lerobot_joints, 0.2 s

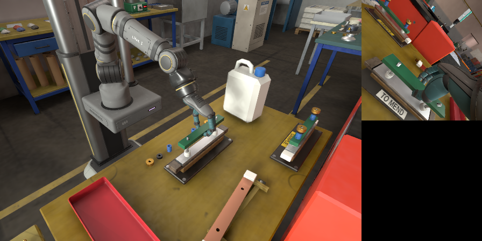R joints 35 22 39 93 -23 33 12, 581 -10 107, 0 0 -100, 100 0 0, 20, tips 13 24 104, 21 56 105, 6 56 105. Torso joints 366. Base. Camera 871 -406 497, -56 58 -59, 72 69 0
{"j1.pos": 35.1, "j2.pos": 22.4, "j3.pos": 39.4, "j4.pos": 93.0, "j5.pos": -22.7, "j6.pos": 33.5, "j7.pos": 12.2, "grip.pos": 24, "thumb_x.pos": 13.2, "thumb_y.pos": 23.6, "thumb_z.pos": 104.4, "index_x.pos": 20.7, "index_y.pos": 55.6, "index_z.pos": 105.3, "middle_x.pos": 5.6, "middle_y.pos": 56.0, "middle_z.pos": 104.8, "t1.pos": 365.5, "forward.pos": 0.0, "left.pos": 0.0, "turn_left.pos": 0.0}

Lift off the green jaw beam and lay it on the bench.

{"j1.pos": 35.4, "j2.pos": 22.1, "j3.pos": 39.9, "j4.pos": 91.8, "j5.pos": -22.0, "j6.pos": 34.9, "j7.pos": 11.5, "grip.pos": 6, "thumb_x.pos": 15.7, "thumb_y.pos": 49.3, "thumb_z.pos": 94.4, "index_x.pos": 17.9, "index_y.pos": 42.1, "index_z.pos": 101.5, "middle_x.pos": 5.0, "middle_y.pos": 45.7, "middle_z.pos": 100.8, "t1.pos": 365.6, "forward.pos": 0.0, "left.pos": 0.0, "turn_left.pos": 0.0}
